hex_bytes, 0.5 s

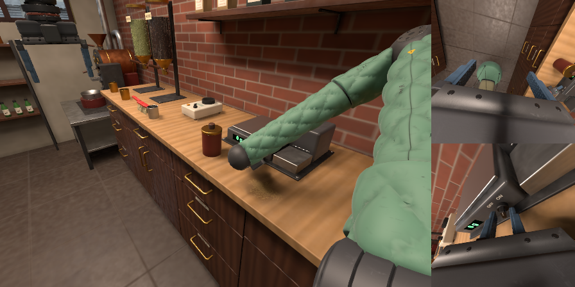R 183 445 722, 47 41 78, 53 57 -62, 28. L -401 95 549, 0 100 0, 77 0 64, 110. Camera 1388, 0 48 88, 100 0 0

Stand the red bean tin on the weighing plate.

7917AF69977F7F66E6BED8017FE8008008007FF000
